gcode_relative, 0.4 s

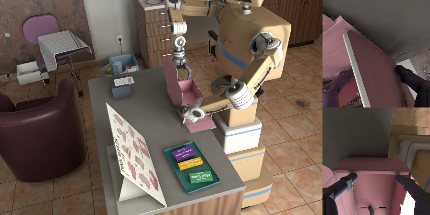R 337 -96 969, -1 15 -99, -100 -1 1, 71, tips 0 -44 146, 0 44 146. L 388 107 907, -9 -85 -52, 90 -30 32, 67, tips 0 44 146, 0 -39 146. Base. Camera 779 1359 1924, -17 -78 -61, -97 25 -5

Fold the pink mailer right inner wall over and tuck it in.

T1 G91 G1 X-1.5 Y16.0 Z12.5 A0.6 B0.1 C0.4 S47.6
T1 M100 (thumb) 0.0 12.0 0.0
T1 M100 (index) 0.0 -8.7 -0.9
T2 G91 G1 X0.1 Y-0.5 Z0.0 A0.0 B0.0 C0.0 S96.1
T2 M100 (index) 0.0 -3.6 -1.5
